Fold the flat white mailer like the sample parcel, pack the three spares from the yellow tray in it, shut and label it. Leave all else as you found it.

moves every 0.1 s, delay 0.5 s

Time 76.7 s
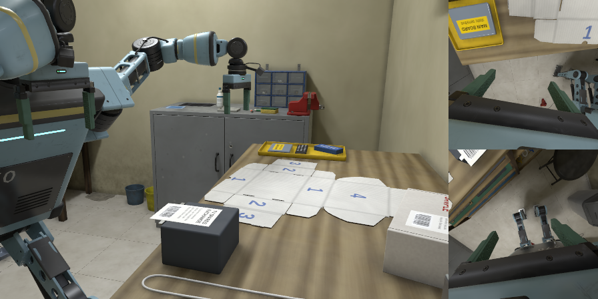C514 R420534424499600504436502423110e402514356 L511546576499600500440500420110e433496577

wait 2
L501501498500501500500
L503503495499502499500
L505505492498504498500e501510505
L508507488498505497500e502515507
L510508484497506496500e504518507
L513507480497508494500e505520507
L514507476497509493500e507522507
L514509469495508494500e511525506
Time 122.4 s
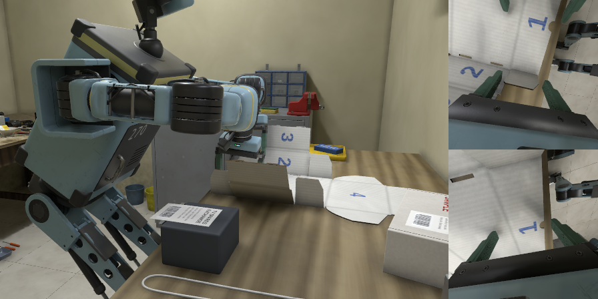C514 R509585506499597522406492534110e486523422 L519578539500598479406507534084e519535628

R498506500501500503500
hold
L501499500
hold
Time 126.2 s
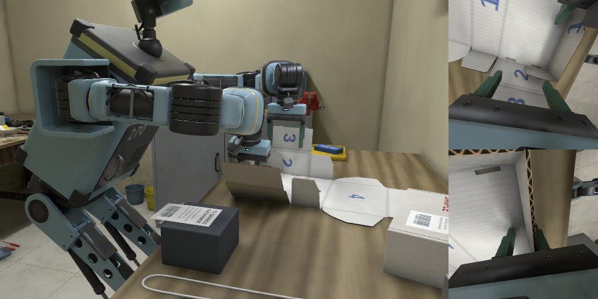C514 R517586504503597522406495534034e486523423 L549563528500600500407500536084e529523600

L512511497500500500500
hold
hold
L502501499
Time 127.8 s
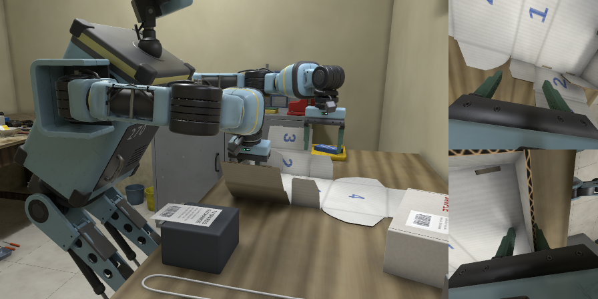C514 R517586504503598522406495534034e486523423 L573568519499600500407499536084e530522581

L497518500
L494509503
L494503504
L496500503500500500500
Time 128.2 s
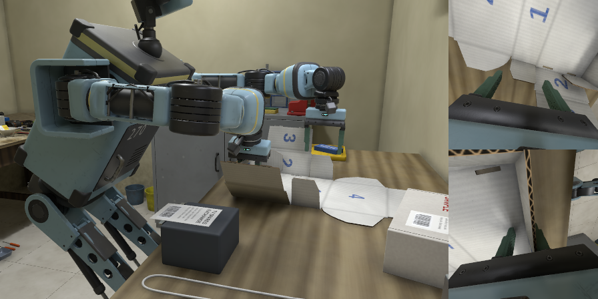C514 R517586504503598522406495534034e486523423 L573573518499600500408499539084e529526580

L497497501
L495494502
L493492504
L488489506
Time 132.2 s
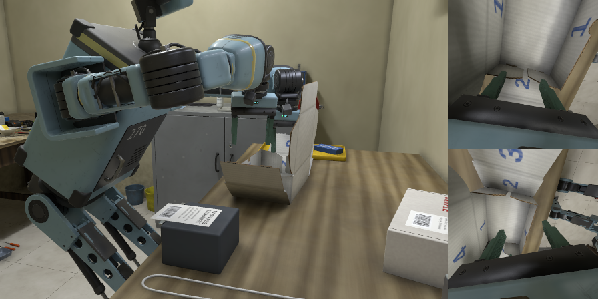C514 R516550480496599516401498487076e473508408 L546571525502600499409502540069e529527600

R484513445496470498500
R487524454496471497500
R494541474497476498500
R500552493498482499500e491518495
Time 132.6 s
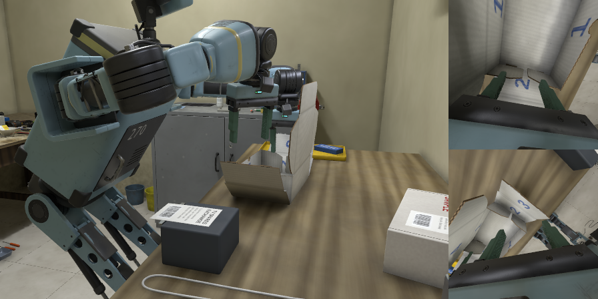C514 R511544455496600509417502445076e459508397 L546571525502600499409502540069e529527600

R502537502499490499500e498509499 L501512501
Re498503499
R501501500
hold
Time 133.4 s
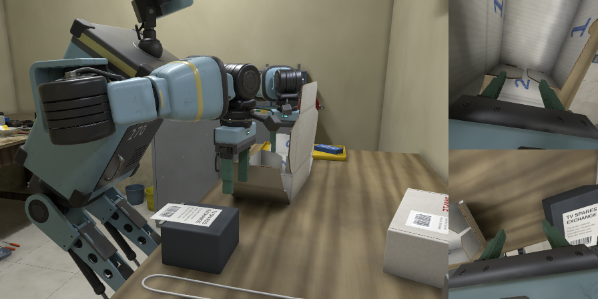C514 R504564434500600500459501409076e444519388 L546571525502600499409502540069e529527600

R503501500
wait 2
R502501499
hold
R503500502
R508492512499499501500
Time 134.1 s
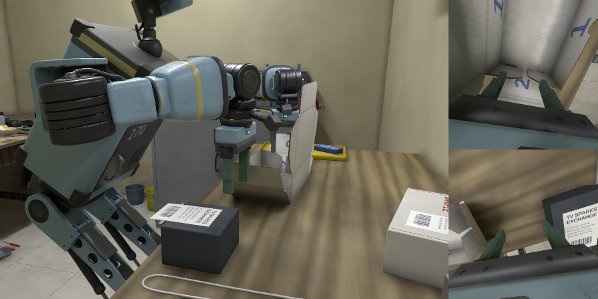C514 R505564434500600500459501409076e444519389 L546571525502600499409502540069e529527600

R513484522
R515481528
R515482529
R515486531
R515489532e527489518
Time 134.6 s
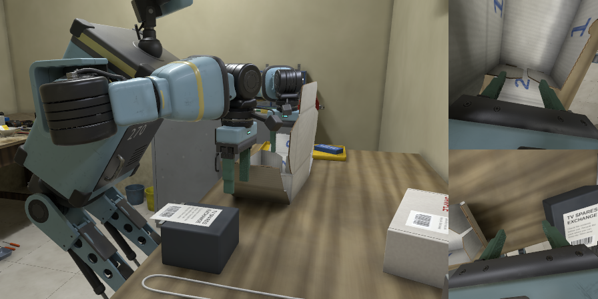C514 R506563436500600500459500409076e447518390 L546571525502600500409502540069e529527600

R516493533 Le500503500
R516497533
R516501534
R515507533
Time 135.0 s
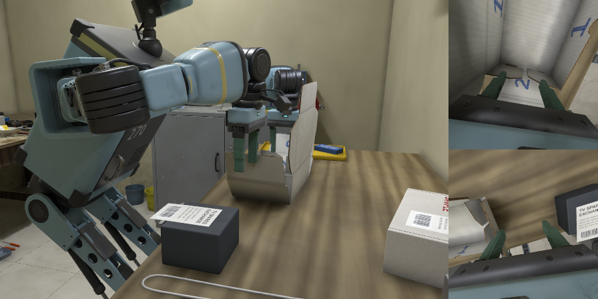C514 R512555448499600499460499409076e459514396 L546571525502600499409502540069e529527600

R514515530
R512523526500500499500
R511528522499499496500
R510531518497499492495
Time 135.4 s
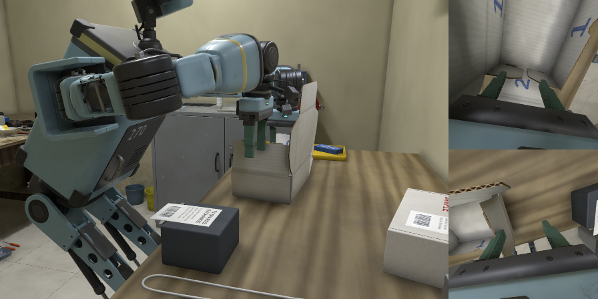C514 R518553463499600499460499409076e471511405 L546571525502600500409502540069e529526600

R510530513493499488500
R509528508489499485488
R506525502487499484500
R503523496486499484493
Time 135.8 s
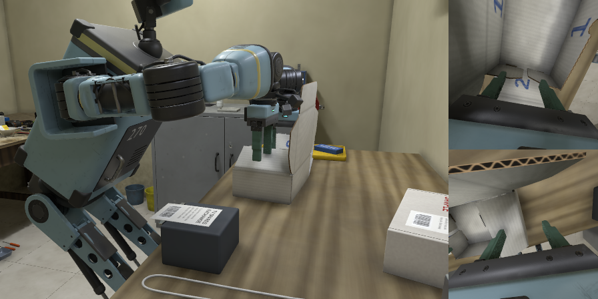C514 R523561474501600498459499409076e479515413 L546571525502600500409502540069e529526600

R502523492486498485500
R501524493487497486483
R500518492492498492500
R499513496498499498490
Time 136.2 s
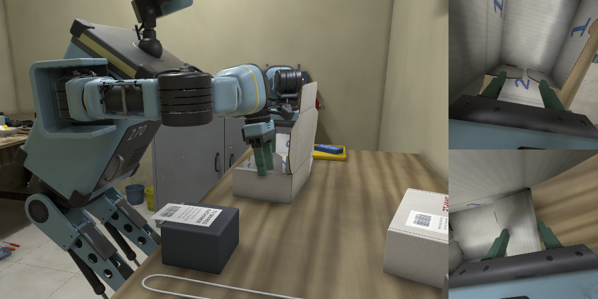C514 R526573478522596483460493409061e483518418 L546571525502600499409502540069e529526600

R500508497500500500490
R500506497502500500490
R500505496504500500490
R499504495506501499490e491499488
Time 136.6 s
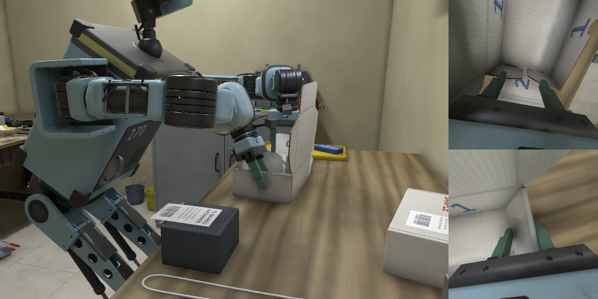C514 R526580473540586468460485410040e484520419 L547571525502600500409502540070e529526600

R499503495506501499490e490500487
R499502495506501499490
R500502495503500500490
R500502496500500501491
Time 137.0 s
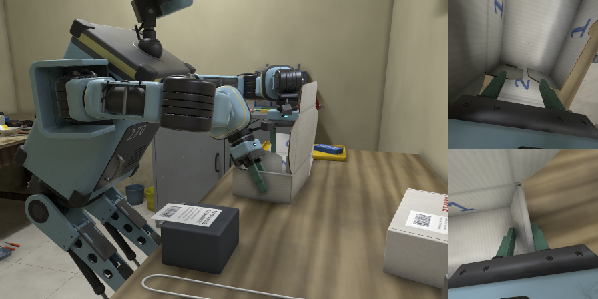C514 R526581473543586472460490409030e482521416 L547571525502600499409502540069e529526600

R500502497498501502492
R500502497498501502493
R501502498499500501494
R501502498499500501495
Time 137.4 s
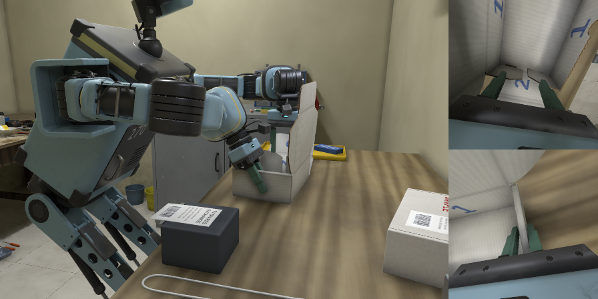C514 R526581472547586481460501408016e477521411 L547571525502600499409502540069e529526600

R501502499499500501495
R501503499499500501497
R502507501
R502511502
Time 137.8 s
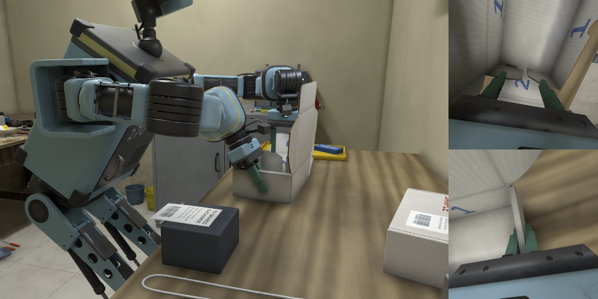C514 R525581472546586480459501409009e477521411 L547571525502600500409502540069e529526600

R502516502
R502521501500499501509
R502521501
R503518501
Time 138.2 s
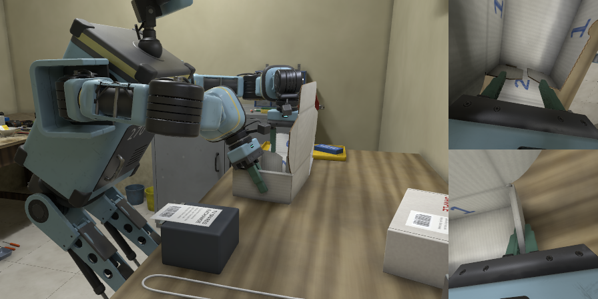C514 R525581472546586479459500409009e478521411 L547571525502600500409502540069e529526600

hold
hold
R504515500 L500487503500494502503
R504513499 L500465507500487502505
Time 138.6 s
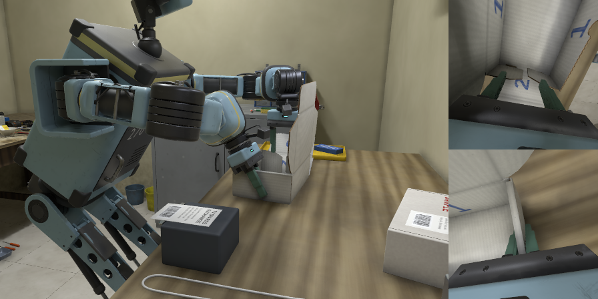C514 R525584472545587480459500409010e478523412 L546571525502600500409502540069e529526600

R503511498 L501458510500479501500e499476507
R503510498 L500467513500473501500e497471512
L501475515500470501500e496475514
R503509498 L502478515500469500504
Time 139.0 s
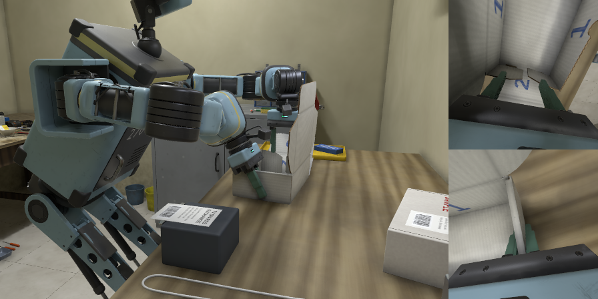C514 R525584472544588481460500408010e478523411 L546569526501600500407500537072e529525600

L504481518501469500500
Re501505501 L507484524500469501500e492482520
L516491536500470501500e489484529
L524497547500470500500e488494533
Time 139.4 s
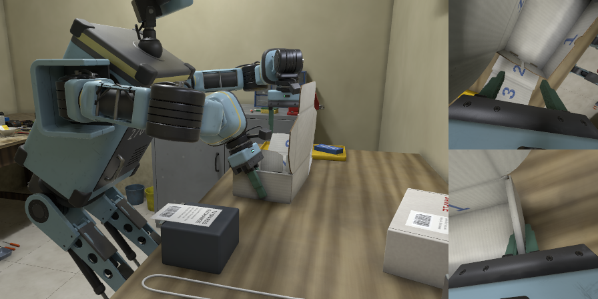C514 R525584472544588481460500408010e478523411 L546554531500600500400500501074e528515605

L529501553500470500500e487502534
L531504554500471500500e487504531
L528516549500472501500
L524528540500473501500
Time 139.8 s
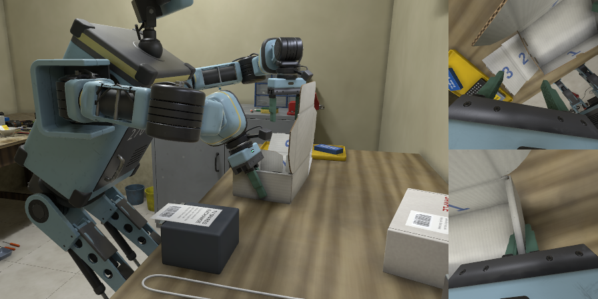C514 R525584472544588481460500408010e478523411 L549547542500600500410500456078e525508614

L514545522501478500500
L505553504501484500500
L500537497500491500500
L500514498
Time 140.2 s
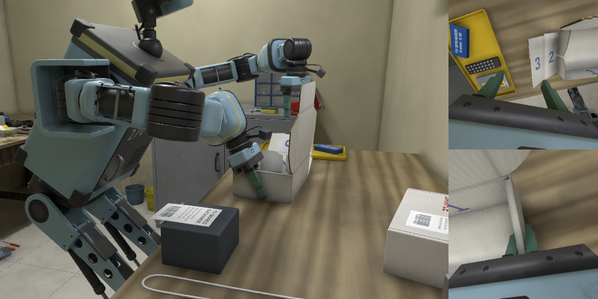C514 R525584472544588481460500408010e478523411 L562549564500600499438500422078e519510628

hold
hold
hold
hold
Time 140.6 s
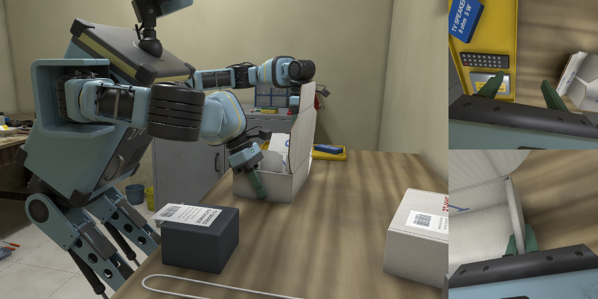C514 R525584472544588481460500408010e478523411 L565567570499600500459500409078e518519631

hold
hold
L501500500
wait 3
L494494488e502493496
L487487475501499500500
L485481470
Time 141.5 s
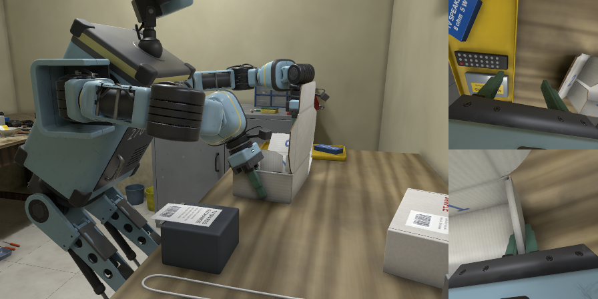C514 R525584472544588481460500408010e478523411 L565567570500600500459500409078e518519631

L487480469
L488482468
L488485467
L487489466e509490477
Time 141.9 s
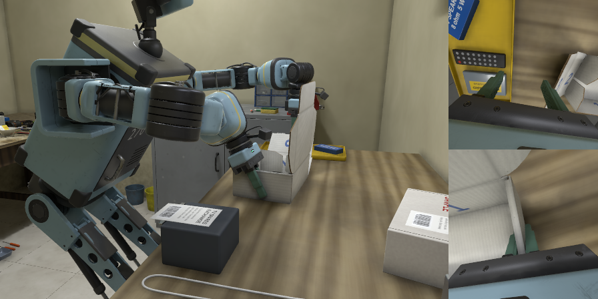C514 R525584472544588481460500408010e478523411 L562564565500600500460500408077e519516629

L486492465
L486496464
L486502464
L488511467
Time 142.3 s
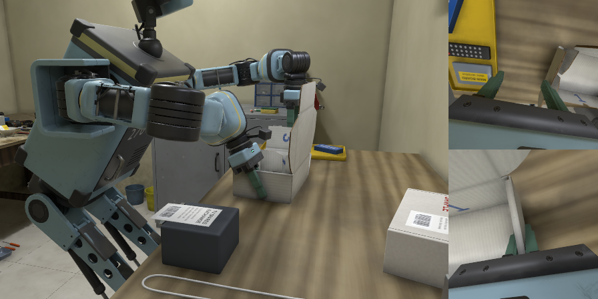C514 R525584472544588481460500408010e478523411 L556556551500600501460501408078e523513620

L489520470
L492528475499500498500e504509485
L494533479498500495494
L497533484497500488500
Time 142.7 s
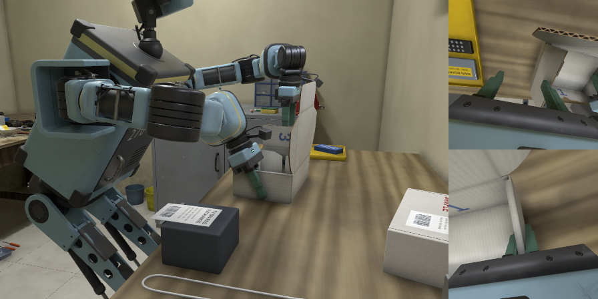C514 R525584472544588481460500408010e478523411 L549554536500600501460501408078e527511609

R503510498 L500532487497501482489
L503528493498501479500
L506526500499501478492
L508526505499502478500
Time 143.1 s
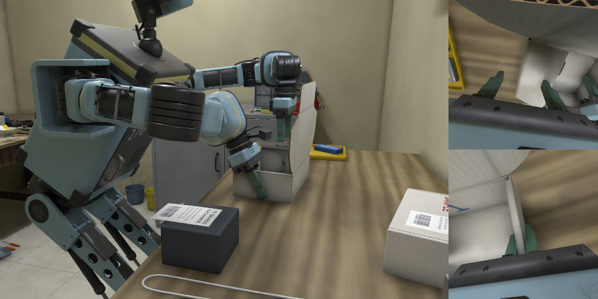C514 R525584472544588481460500408010e478523411 L544564525504600499461501408073e529514602

L508526506499503479483e499510505
L507518507499502487500
L503512504499501496490
L502507503500500500490
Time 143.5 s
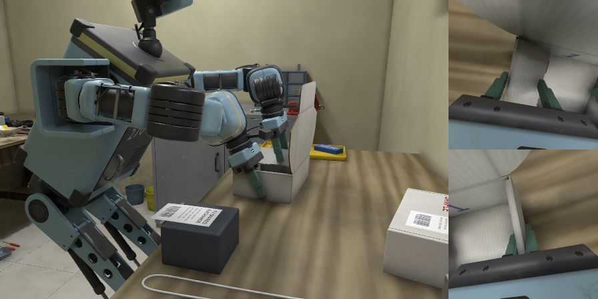C514 R525584472544588481460500408010e478523411 L545576522534594496461510408054e529519602

L502504502499500501490
L502502502496499503490
L502502502494499504490
L502501502493499503490
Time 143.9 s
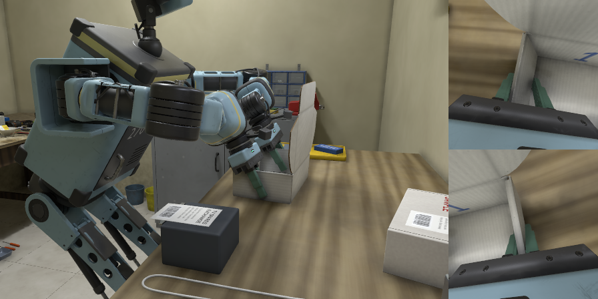C514 R525584472544588481460500408010e477523411 L547583525552585492460515409035e528522605

R503510498498501498500 L503500503493499503490
L503499503496499502491
L504499502500499500492
L503499501501500500493
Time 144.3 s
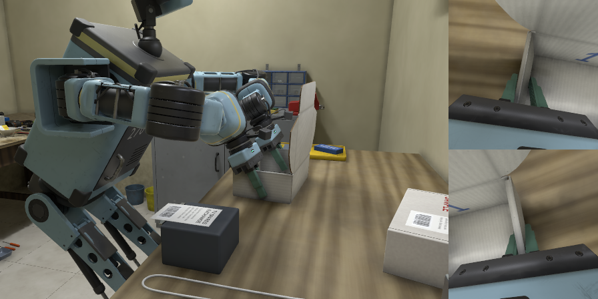C514 R525584472544588481460500408010e478523411 L547583526548586486460508409022e527523610

L503499501501500500494
L502500501501500500494
L502500500501500499495
L502500500500500500495
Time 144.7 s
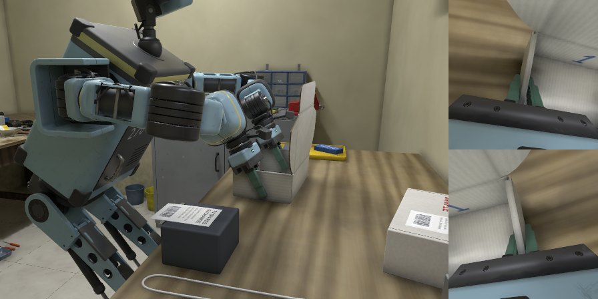C514 R525584472544588481460500408010e478523411 L547583526546587480460500408012e526525614

L502500500500500500495
hold
hold
L501504499500500500509
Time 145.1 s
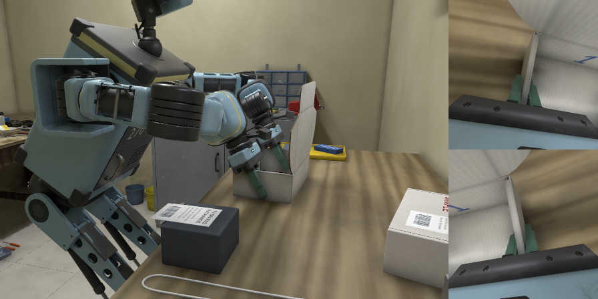C514 R525584472544588481460500408010e478523411 L548583527546587481460501408009e526524614

L501508499
L501512499
L500516499e501505498
L500518499e501505498
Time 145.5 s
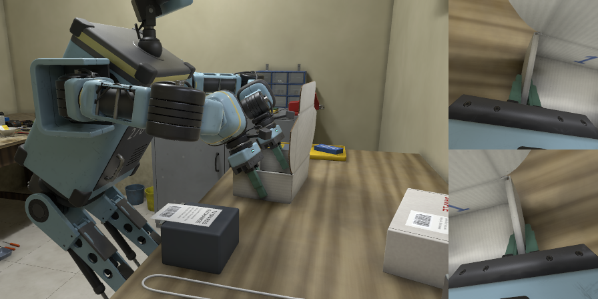C514 R525584472544588481460501408010e478523412 L548583527546587481460501408009e526524614

L500521499
hold
hold
L501518499
